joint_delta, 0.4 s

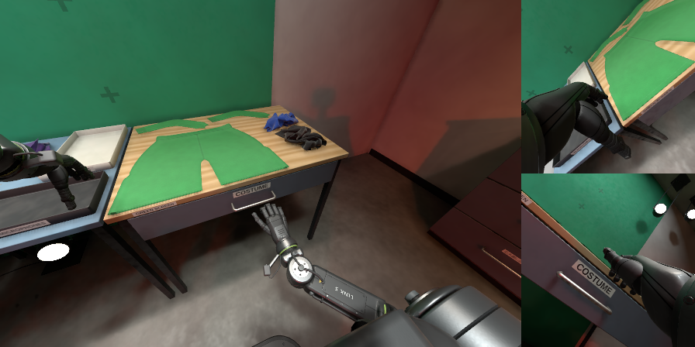R joints -12 35 -31 121 -75 -38 96, 470 -170 81, 85 4 -53, 53 2 85, 0, tips 54 80 67, 20 68 89, 4 70 93, -11 66 89, -26 58 77. L joints 127 60 -115 110 81 -67 52, 536 261 312, 0 0 -100, -100 0 0, 81, tips 13 10 103, 18 -89 104, 3 -90 105, -11 -90 102, -24 -88 86. Torso joints 547. Base. Head -20 40. Camera 132 -29 596, 72 -26 -65, -34 -94 0

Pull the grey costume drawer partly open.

R574459494400490537527500t500501500i500500501m500501500r500501500l499500500 B500500500 E499500
